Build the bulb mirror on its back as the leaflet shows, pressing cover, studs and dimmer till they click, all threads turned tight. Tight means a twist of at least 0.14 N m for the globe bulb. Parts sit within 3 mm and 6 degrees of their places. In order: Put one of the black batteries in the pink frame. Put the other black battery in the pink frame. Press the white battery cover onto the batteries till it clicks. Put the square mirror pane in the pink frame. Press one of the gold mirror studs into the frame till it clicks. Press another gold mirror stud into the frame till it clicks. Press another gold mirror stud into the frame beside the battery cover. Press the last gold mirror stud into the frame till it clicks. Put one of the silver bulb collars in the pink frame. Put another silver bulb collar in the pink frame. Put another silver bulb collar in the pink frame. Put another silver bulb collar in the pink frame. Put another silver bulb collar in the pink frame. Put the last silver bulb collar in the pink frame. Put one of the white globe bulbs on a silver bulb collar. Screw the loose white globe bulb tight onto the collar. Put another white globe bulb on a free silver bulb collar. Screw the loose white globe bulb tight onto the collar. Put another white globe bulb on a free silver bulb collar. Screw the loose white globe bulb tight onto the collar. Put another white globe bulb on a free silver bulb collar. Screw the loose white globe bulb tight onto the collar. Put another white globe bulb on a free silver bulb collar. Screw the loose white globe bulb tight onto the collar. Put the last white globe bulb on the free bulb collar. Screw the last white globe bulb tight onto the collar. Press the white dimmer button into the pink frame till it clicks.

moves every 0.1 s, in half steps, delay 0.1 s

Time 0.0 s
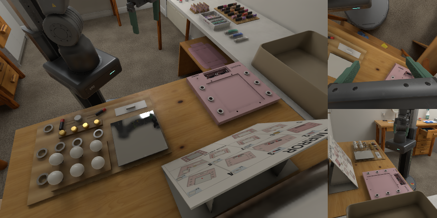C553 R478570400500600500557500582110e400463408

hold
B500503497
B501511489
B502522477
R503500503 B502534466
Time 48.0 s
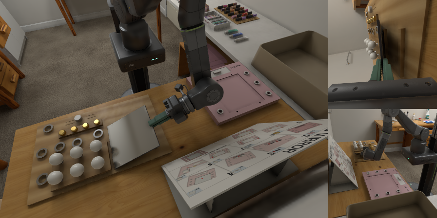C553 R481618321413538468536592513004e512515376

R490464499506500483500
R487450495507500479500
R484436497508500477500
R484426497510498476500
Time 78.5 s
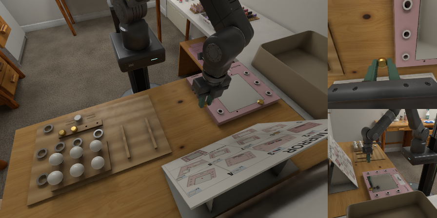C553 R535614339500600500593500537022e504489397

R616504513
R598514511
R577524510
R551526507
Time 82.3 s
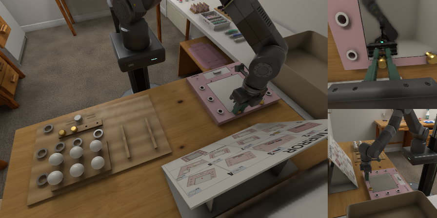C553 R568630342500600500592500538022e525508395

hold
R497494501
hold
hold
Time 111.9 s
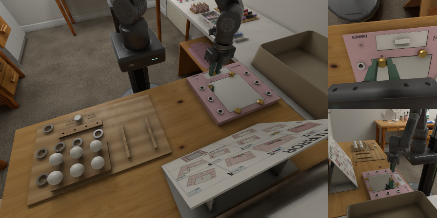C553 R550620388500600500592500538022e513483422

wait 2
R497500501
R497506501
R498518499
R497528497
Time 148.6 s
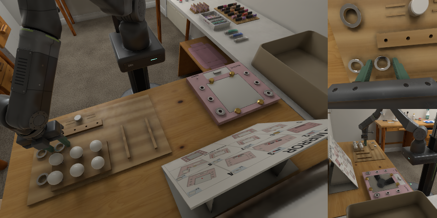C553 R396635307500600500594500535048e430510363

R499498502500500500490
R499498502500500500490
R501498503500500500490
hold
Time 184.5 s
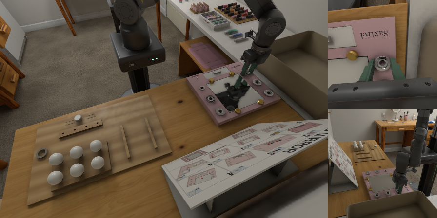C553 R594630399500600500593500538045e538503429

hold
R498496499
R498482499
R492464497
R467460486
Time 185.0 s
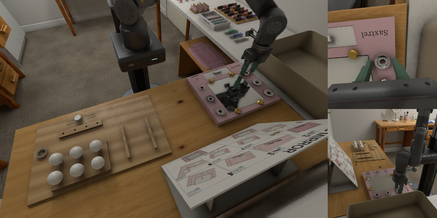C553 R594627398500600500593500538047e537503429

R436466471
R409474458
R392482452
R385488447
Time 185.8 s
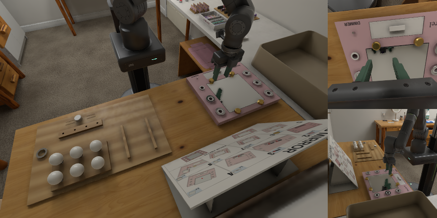C553 R553619379500600500593500537047e515486419

R383498447
R381498446
R381500446
R383500447
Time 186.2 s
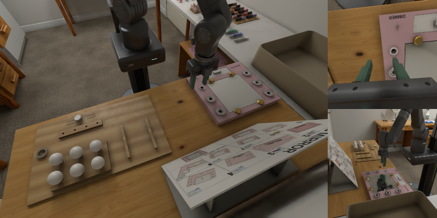C553 R526619368500600500593500537047e504482411

R383498447500502500500
R384498445
R384498445
R384500445
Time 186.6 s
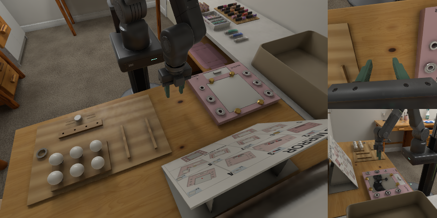C553 R501619356501600501593499536047e491480402

R384500445
R384498445
R382498444
R382500444
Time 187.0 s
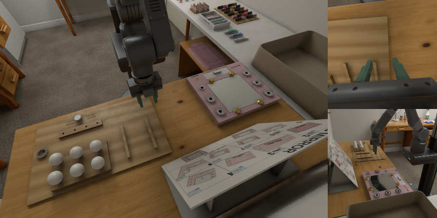C553 R475619344501600501593499536047e477481393

R384500445499502502500
R384498445
R384498443
R384498445
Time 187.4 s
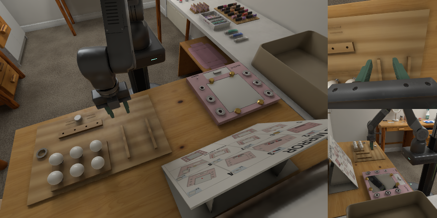C553 R449619332501600501593499536047e462484385

R384498445
R384498445
R385500447
R385500447
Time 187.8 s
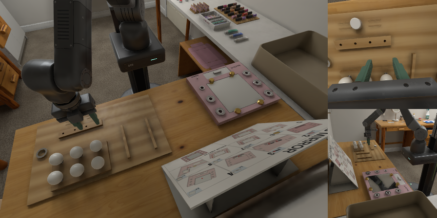C553 R423619320501600501593499536047e448490378

R385498447497502501500
R387500448
R392504450
R409514458
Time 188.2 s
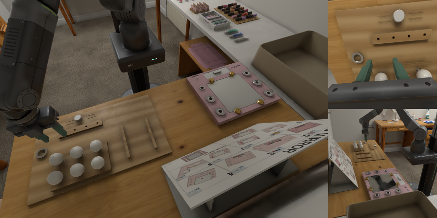C553 R397620308501600500594499535047e434499371

R427526466499500502500
R450526479
R470520488
R487510495
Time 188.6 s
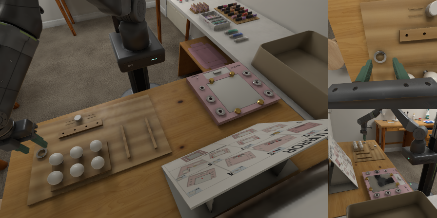C553 R382625302500600500594500535047e424511365

hold
hold
hold
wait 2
R505498504
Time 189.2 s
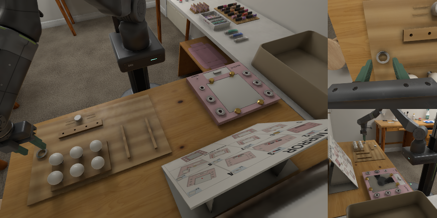C553 R381626301500600500594500535047e423513364

hold
hold
hold
R502514501
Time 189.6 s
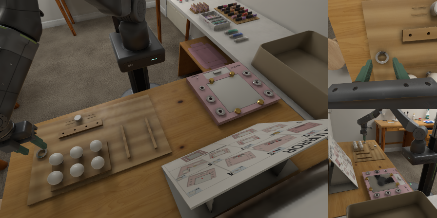C553 R382626301500600500594500535047e423512364

R500530500
R500536500
R499532502
R501522503
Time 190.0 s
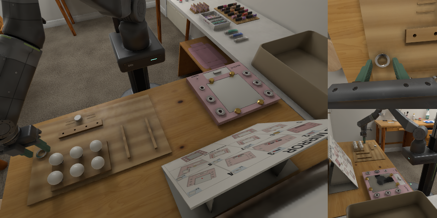C553 R382632301500600500594500535047e423516362

R501508503
hold
hold
R499498502500500500460
R499498502500500500460
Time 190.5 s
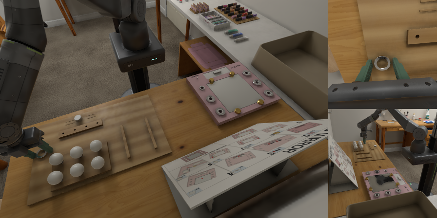C553 R382635301500600500594500535047e422518361

R501498503500500500460
R501498503500500500464
hold
hold
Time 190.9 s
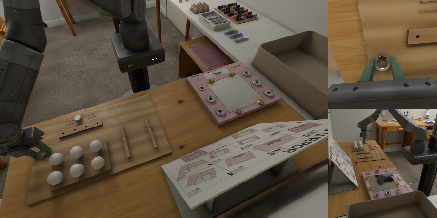C553 R382635301500600500594500535036e422518361

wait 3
R501480503
R505460504
R523440512498500499500
R545434524
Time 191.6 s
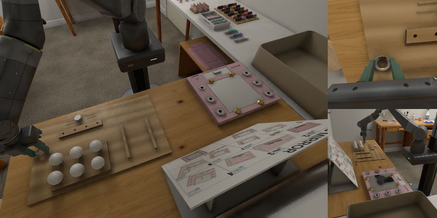C553 R382631301500600500594500535036e423515362

R574442538496500499500
R599458549494500498500
R612470556494498498500
R613478558497498497500
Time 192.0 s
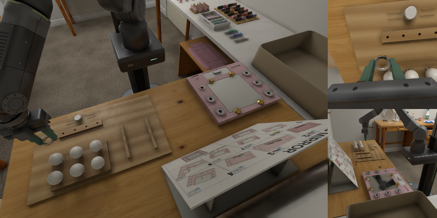C553 R397619308501600497594500535036e432500371

R613484558495500496500
R616490557495500496500
R615494559494500498500
R615498559494500498500
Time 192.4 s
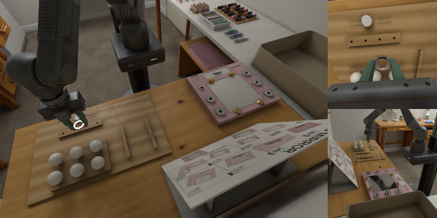C553 R423616320503600493593500536036e446487381

R615498559495498496500
R616498557495498496500
R616498557495500496500
R615498559495500496500
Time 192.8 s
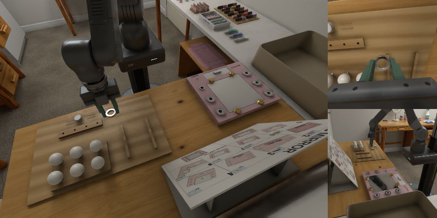C553 R448615333504599489593500536036e459480390

R613498558493498495500
R614498556493498495500
R616498557495500496500
R616498557494500498500
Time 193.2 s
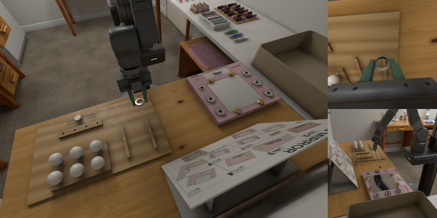C553 R474615345506598484593500537036e472476399

R616500557494498498500
R616500557495498496500
R616498557495498496500
R616498557493500495500
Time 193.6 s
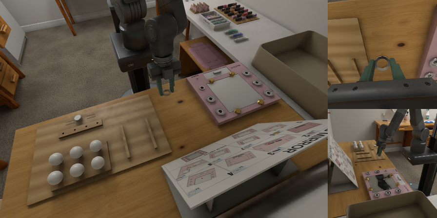C553 R499615357507598480593501537036e486475409

R614500556493500495500
R608504554495498496500
R592516545
R575526534499500497500
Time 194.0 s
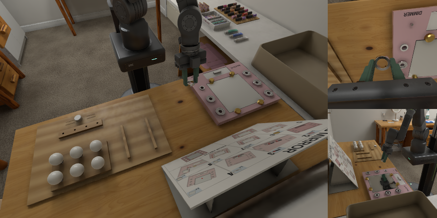C553 R524615370509596475593501538036e498476418

R549528523
R529522514
R513512505
hold
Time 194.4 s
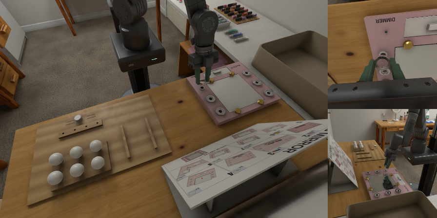C553 R536621376510596474593501538036e507481418

hold
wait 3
R496498499
R494500498
hold
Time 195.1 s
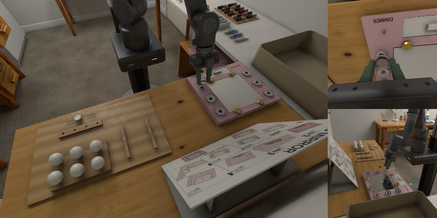C553 R537621375510596474593500538036e508481418

hold
hold
R498508499
R497518501
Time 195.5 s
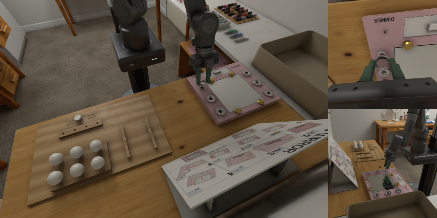C553 R536622375510596474593500538036e508481418

R497522501
R497520501
R499516502
R497510501
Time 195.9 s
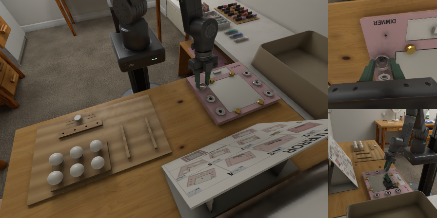C553 R536627375510596474593501538036e510484413

R499506497
R499504496
R499502496502500501500
R500498494
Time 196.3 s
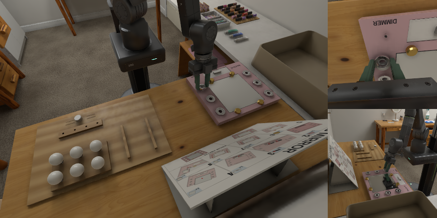C553 R536628375510596475593500538036e510486410

R496496486503500503500
R498498489509500505500
R499502504513500506500
R499502508514500507500
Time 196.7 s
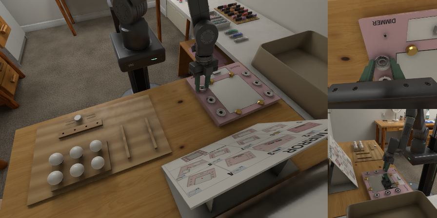C553 R536629374508598480593500538036e512486413

R499502508515500505500
R499502508517500506500
R499502508519500507500
R499502508515500505500
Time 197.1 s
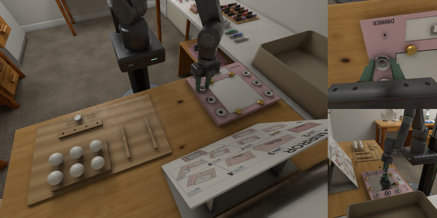C553 R536629374503600492593501538036e513487412

hold
hold
hold
R499500508
hold
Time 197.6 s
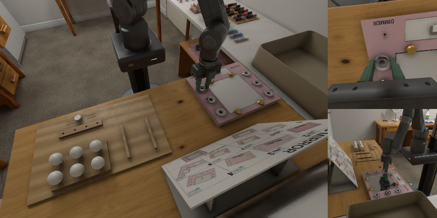C553 R536629374501600496593501538036e513487411

R499500508
hold
hold
R500500506
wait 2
R498500506
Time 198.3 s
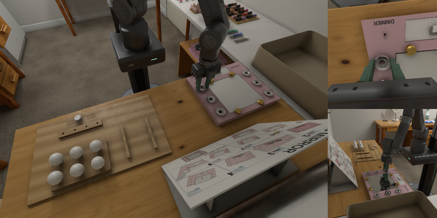C553 R536629375501600496593501538036e513487412

R496500505
hold
R495500502502500501500
hold
